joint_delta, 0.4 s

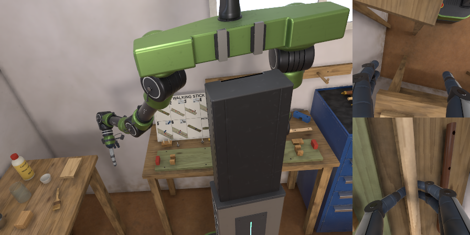R joints 7 5 72 1 -96 1, 484 -270 37, 34 -4 -94, 93 -13 34, 14, tips 0 -15 144, 12 16 146, -12 16 146. L joints 41 34 46 -27 -110 -43, 442 594 144, 0 0 -100, -100 0 0, 126, tips 0 75 145, 12 -74 147, -12 -74 147. Torso joints 816. Base. Camera -699 213 1171, 80 -1 -60, -12 -98 -15

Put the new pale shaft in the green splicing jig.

R501480603500417500486t500517492i500486494m500486494 L500500499500500500500 B500500500
